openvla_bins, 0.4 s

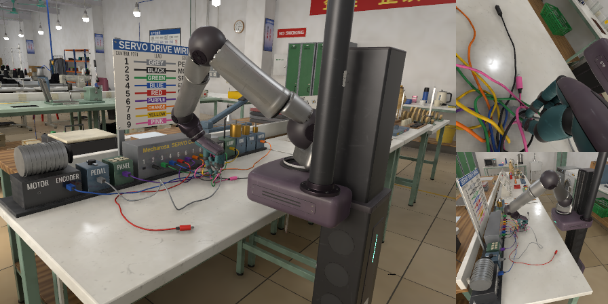R -54 70 1172, -4 97 24, 100 6 -8, 0, tips 15 38 125, 16 56 126, 6 43 74, -10 40 66, -21 39 60. Base. Camera 403, 4 -97 -25

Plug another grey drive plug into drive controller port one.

131 128 132 128 128 128 0 128 128 128 128 128 128 128 128 128 128 128 128 128 128 128 128 128 128
